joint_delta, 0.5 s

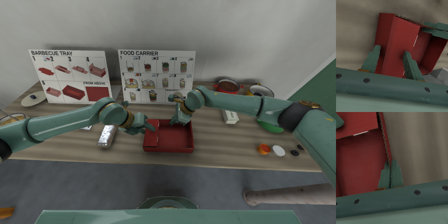R joints 79 29 -90 93 -112 63 -46, 500 -19 36, 1 50 -87, 100 -3 0, 1. L joints 66 48 -76 120 -132 70 50, 435 95 62, 14 -49 -86, -1 -87 49, 47. Torso joints 262. Base. Head 0 52. Camera 174 0 530, 62 0 -78, 0 -100 0

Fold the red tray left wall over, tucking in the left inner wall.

R500500500501499499503499 L610384382468360718538493
